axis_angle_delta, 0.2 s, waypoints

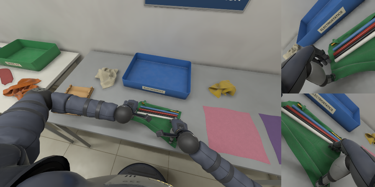R 373 -116 14, 2 5 -100, 100 -4 2, 96, tips 16 -12 123, 22 105 124, 4 106 125, -13 107 122, -28 104 102. L 434 110 39, 4 5 -100, -100 4 -4, 32, tips 15 -22 124, 21 -69 125, 4 -70 125, -13 -70 122, -28 -72 109. Base. Head 10 52. Camera 123 13 641, 61 11 -79, 17 -98 0

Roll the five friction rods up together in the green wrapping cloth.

right position: -0.1 0.0 -0.4; rotation: 0.08 1.00 -0.03 1.0; thumb: 0.0 0.0 0.0; index: 0.0 0.0 0.0; middle: 0.0 -0.3 0.0; ring: 0.0 -0.1 0.0; little: 0.0 0.0 0.0
left position: 0.1 -0.3 -0.1; rotation: -0.82 0.58 0.00 0.7; gripper: 2.9; thumb: 0.0 -0.3 0.0; index: 0.0 0.1 0.0; middle: 0.0 0.1 0.0; ring: 0.0 0.2 0.0; little: 0.0 0.2 0.0
base: 0.0 0.0 0.0
head: 0.1 0.0
